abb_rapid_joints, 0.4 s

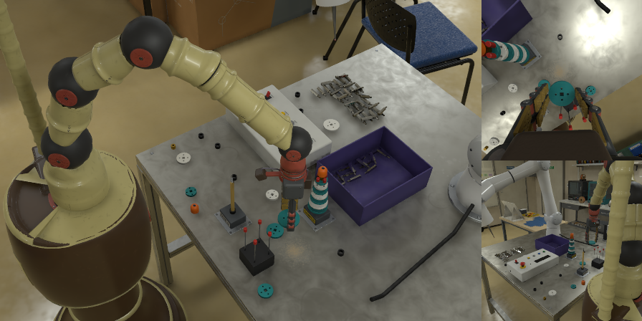R joints 31 17 28 90 0 45 -7, 533 -301 186, 1 -1 -100, -40 -92 1, 59. Torso joints 250. Base. Camera 39 -1154 1498, 25 62 -74, 92 -39 -1
MoveAbsJ [30.9,17.0,27.6,89.8,-0.2,44.5,-7.5], vmax, fine, tool0;
g_MoveTo 58.5;
Set_torso [249.9];
Set_base [0.0,0.0,0.0];

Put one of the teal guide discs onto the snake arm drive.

MoveAbsJ [25.9,4.9,28.4,100.7,0.5,45.6,-19.1], vmax, fine, tool0;
g_MoveTo 53.8;
